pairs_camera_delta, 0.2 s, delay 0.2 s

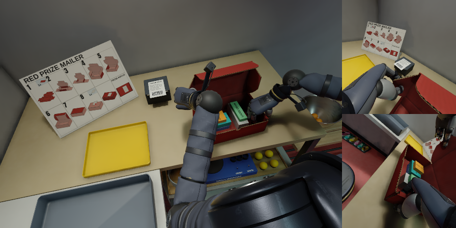R 362 36 875, 17 65 74, -98 17 7, 4, tips 13 32 124, 18 49 123, 5 52 123, -13 55 122, -28 57 109. L 75 -76 798, 33 -7 94, 93 18 -31, 0, tips 15 -42 123, 24 -55 126, 6 -58 125, -10 -40 65, -21 -39 58. Base. Camera 739, -13 -65 -75

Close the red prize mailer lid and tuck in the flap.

R: position x=+7 y=+9 z=+11 rotation rx=-0.2 ry=+0.8 rz=-0.3 grip=-4 thumb thumb_x=+6 thumb_y=+35 thumb_z=-15 index index_x=+2 index_y=-11 index_z=-5 middle middle_x=+0 middle_y=-7 middle_z=-3 ring ring_x=+1 ring_y=-5 ring_z=-2 little little_x=+0 little_y=-1 little_z=+0 | L: position x=+41 y=-1 z=-7 rotation rx=+0.0 ry=+2.6 rz=+2.8 grip=+14 thumb thumb_x=+0 thumb_y=+10 thumb_z=+2 index index_x=+0 index_y=-7 index_z=+1 middle middle_x=+0 middle_y=-7 middle_z=+1 ring ring_x=+0 ring_y=+0 ring_z=+1 little little_x=+0 little_y=+0 little_z=+1 | base forward=+0 left=+0 turn_left=+0.0
